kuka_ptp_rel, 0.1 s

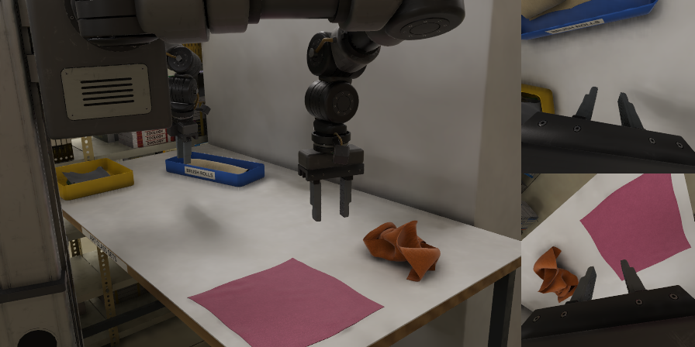R joints 91 16 -114 116 -68 -9 98, 418 -126 162, 0 0 -100, -100 2 0, 45. L joints 70 87 -103 121 -67 -26 -45, 264 553 123, -2 17 -99, 22 -96 -17, 38. Torso joints 858. Base. Camera 22 -938 514, 29 91 -29, 95 -32 -4

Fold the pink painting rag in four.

R: PTP_REL {A1 0.00, A2 0.05, A3 0.00, A4 0.05, A5 0.01, A6 -0.03, A7 -0.01}
L: PTP_REL {A1 -0.21, A2 -1.96, A3 0.57, A4 2.38, A5 -0.83, A6 -0.24, A7 6.79}
L: GRIP(39.5)
